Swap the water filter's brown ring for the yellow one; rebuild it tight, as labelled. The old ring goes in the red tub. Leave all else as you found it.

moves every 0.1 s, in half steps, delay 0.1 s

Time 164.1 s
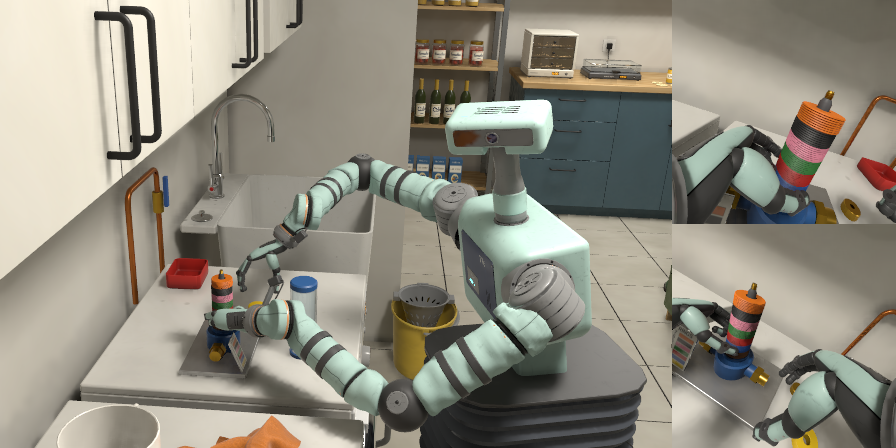C521 R457679623497594465401501511060t513503605i520576606m505575605e518634701 L441684597472541587595500531027t513489604i513435605m505463562e533686522

R459482494476514505500e492514492 Lt501487499i501513498m500500497
R472486495481510505500e495510496 Lt501482497i502518496
R484488496488506503500
R493492497495504502500 Lt501481497i502518496m500500497
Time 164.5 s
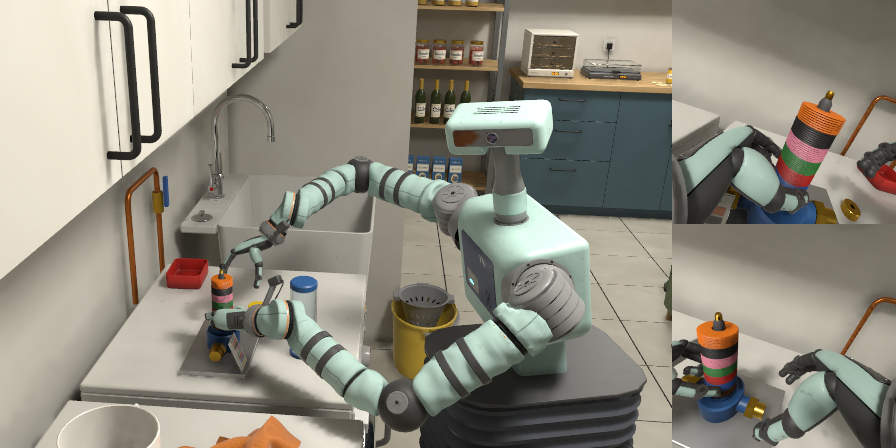C521 R447676621490585449402501521060t513503605i520576606m505575605e517635701 L441684597472541587595500531025t513487604i513437605m505463560e533686522

R499494497499502502500
R503496499 Lm500500497
Lm500500497
hold
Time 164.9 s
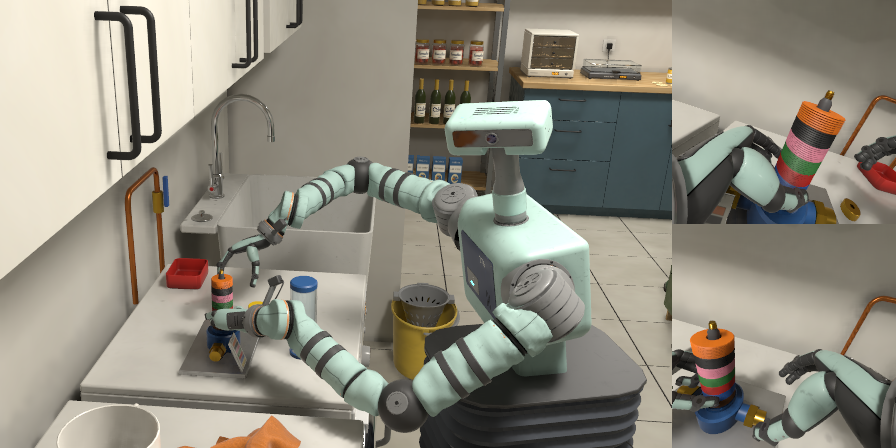C521 R446675621488585448403501523060t513503605i520576606m505575605e517635700 L441684597472541587595500531024t513487605i513437605m505463557e533686522

hold
R503498497 Li502519496m500500498
R502498494 L505498498
hold
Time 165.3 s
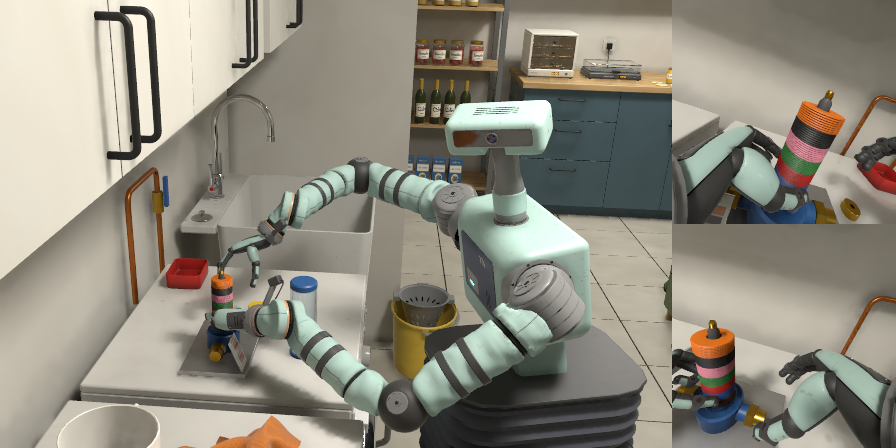C521 R447675621488585448403500523060t513503605i520576606m505575605e517636700 L442684597472541587595500531024t513487605i513437605m505463553e533686522

hold
hold
L503492499
L503484499
L503472499
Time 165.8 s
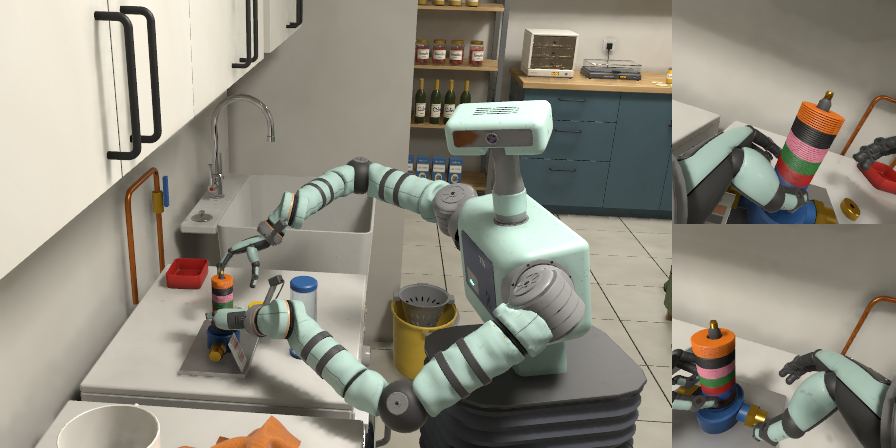C521 R446675621488585448403500523060t513503605i520576606m505575605e517636700 L442684597472542587595500531024t512487605i513437606m505463553e533686522

L503462499
L503452499
L503444499
L503434497
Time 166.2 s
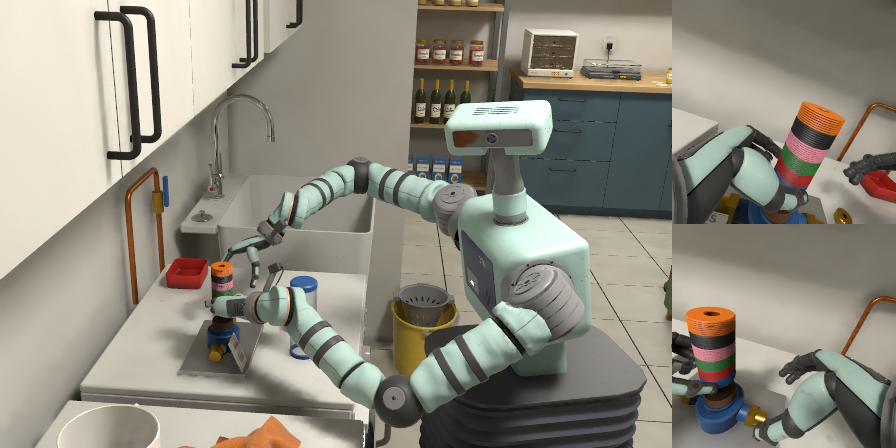C521 R446675621488585448403500523060t513503605i520576606m505575605e517636700 L442674597472542587595500531024t512487605i513437606m505463553e530682522

L503428497e480464496
L503424499e479460498
L503426499e480462500
L504434495502498501500e482468501
